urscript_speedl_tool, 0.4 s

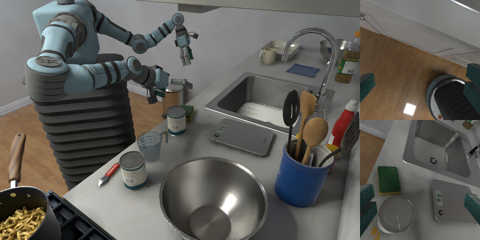R -19 399 812, 61 58 54, 79 -39 -47, 120. L 44 469 1303, 26 95 -17, -24 -11 -97, 120. Camera 596, -1 55 83, 100 2 0

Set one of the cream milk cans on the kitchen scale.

speedl(in_tool([-0.094, -0.048, 0.034, 0.10, -0.52, 0.78]), a=5) # right
rq_move(0) # right
speedl(in_tool([0.000, 0.000, 0.000, 0.00, 0.00, 0.00]), a=5) # left
rq_move(0) # left
